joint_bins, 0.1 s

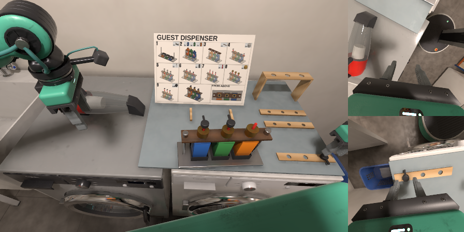R joints 111 118 -113 121 80 -92 16, 284 -600 71, -1 1 -100, 20 98 1, 38. L joints 103 45 -84 124 -74 97 -8, 442 158 251, 0 0 -100, -100 -3 0, 54. Torso joints 631. Base. Camera 129 -17 569, 64 -13 -76, -20 -98 0

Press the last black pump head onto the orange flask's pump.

128 128 127 127 128 129 128 89 128 128 128 128 128 128 128 125 128 128 128 128
